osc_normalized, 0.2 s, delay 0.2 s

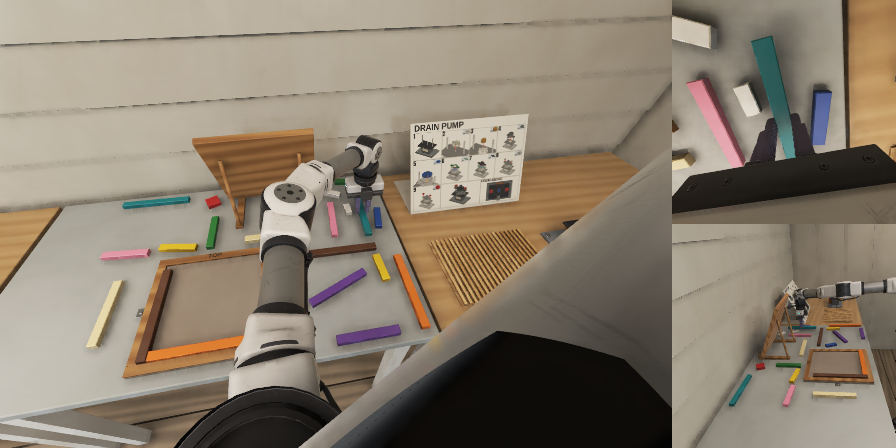R 726 -477 37, -1 0 -100, -42 -91 1, 21. Base. Camera 236 -45 658, 57 -38 -73, -56 -83 0

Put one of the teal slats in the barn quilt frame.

[-0.061, 0.243, 0.145, 0.009, -0.004, 0.000, 0.79, 0.000, 0.000, 0.000]
